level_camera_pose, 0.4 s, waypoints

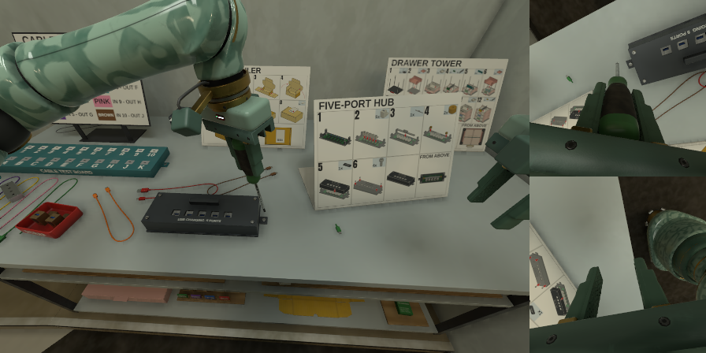R 335 234 186, 0 100 0, -5 0 -100, 38. L -28 230 280, 18 98 0, -76 14 63, 29. Base. Camera 466, 0 68 74, 100 0 0
R584558296500600500495500400038 L493557320518598500424514563029 B500500500

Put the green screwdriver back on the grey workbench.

R584558296500600500494500400037 L494557318532595500407531481019
